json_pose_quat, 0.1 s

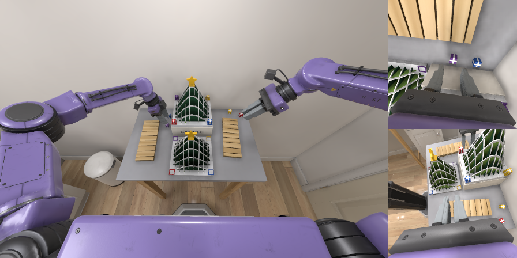R 458 -201 1131, 0 64 -77, 100 0 0, 13. L 586 160 953, -1 -29 -96, 100 -4 0, 40. Base. Head 0 54. Camera 123 0 1502, 58 0 -81, 1 -100 0
{"right": {"position": [0.458, -0.201, 1.131], "rotation": [0.242, -0.663, -0.666, -0.243], "gripper": 0.013}, "left": {"position": [0.586, 0.160, 0.953], "rotation": [0.104, 0.714, 0.684, -0.106], "gripper": 0.040}, "base": [0.000, 0.000, 0.000], "head": [0.006, 0.951]}

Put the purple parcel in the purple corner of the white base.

{"left": {"position": [0.587, 0.158, 0.928], "rotation": [0.100, 0.717, 0.681, -0.110]}, "head": [0.008, 0.949]}
